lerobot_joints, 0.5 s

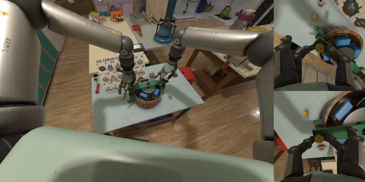R joints 103 19 -115 76 -72 16 36, 619 -139 217, 0 0 -100, -36 93 0, 20, tips 0 -21 144, 23 79 145, 0 17 146, -23 84 143. L joints 116 21 -127 108 -57 15 -38, 503 116 217, 0 0 -100, 86 -51 0, 20, tips 0 21 144, 23 -81 144, 0 -17 146, -23 -80 144. Torso joints 761. Base. Camera 128 11 736, 55 8 -83, 14 -99 0
{"right_j1.pos": 102.8, "right_j2.pos": 19.2, "right_j3.pos": -114.8, "right_j4.pos": 76.2, "right_j5.pos": -72.5, "right_j6.pos": 16.1, "right_j7.pos": 35.6, "right_grip.pos": 16, "right_thumb_x.pos": 0.0, "right_thumb_y.pos": -20.7, "right_thumb_z.pos": 144.2, "right_index_x.pos": 23.0, "right_index_y.pos": 78.8, "right_index_z.pos": 144.9, "right_middle_x.pos": 0.0, "right_middle_y.pos": 17.3, "right_middle_z.pos": 145.5, "right_ring_x.pos": -23.0, "right_ring_y.pos": 84.1, "right_ring_z.pos": 143.1, "left_j1.pos": 116.3, "left_j2.pos": 21.2, "left_j3.pos": -127.4, "left_j4.pos": 107.8, "left_j5.pos": -57.0, "left_j6.pos": 15.2, "left_j7.pos": -38.0, "left_grip.pos": 16, "left_thumb_x.pos": 0.0, "left_thumb_y.pos": 20.5, "left_thumb_z.pos": 144.0, "left_index_x.pos": 23.0, "left_index_y.pos": -80.6, "left_index_z.pos": 144.3, "left_middle_x.pos": 0.0, "left_middle_y.pos": -17.2, "left_middle_z.pos": 145.9, "left_ring_x.pos": -23.0, "left_ring_y.pos": -80.3, "left_ring_z.pos": 144.3, "t1.pos": 761.1, "forward.pos": 0.0, "left.pos": 0.0, "turn_left.pos": 0.0}

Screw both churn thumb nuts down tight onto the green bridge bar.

{"right_j1.pos": 103.0, "right_j2.pos": 19.0, "right_j3.pos": -115.2, "right_j4.pos": 76.1, "right_j5.pos": -72.4, "right_j6.pos": 16.4, "right_j7.pos": 97.0, "right_grip.pos": 5, "right_thumb_x.pos": 0.0, "right_thumb_y.pos": 0.3, "right_thumb_z.pos": 135.2, "right_index_x.pos": 23.0, "right_index_y.pos": 78.5, "right_index_z.pos": 145.1, "right_middle_x.pos": 0.0, "right_middle_y.pos": -12.7, "right_middle_z.pos": 130.5, "right_ring_x.pos": -23.0, "right_ring_y.pos": 88.7, "right_ring_z.pos": 139.9, "left_j1.pos": 115.9, "left_j2.pos": 21.3, "left_j3.pos": -126.8, "left_j4.pos": 107.6, "left_j5.pos": -57.4, "left_j6.pos": 15.3, "left_j7.pos": -99.5, "left_grip.pos": 4, "left_thumb_x.pos": 0.0, "left_thumb_y.pos": 1.5, "left_thumb_z.pos": 137.0, "left_index_x.pos": 23.0, "left_index_y.pos": -77.9, "left_index_z.pos": 145.4, "left_middle_x.pos": 0.0, "left_middle_y.pos": 10.8, "left_middle_z.pos": 132.0, "left_ring_x.pos": -23.0, "left_ring_y.pos": -78.6, "left_ring_z.pos": 145.2, "t1.pos": 761.1, "forward.pos": -0.2, "left.pos": 0.0, "turn_left.pos": 0.0}
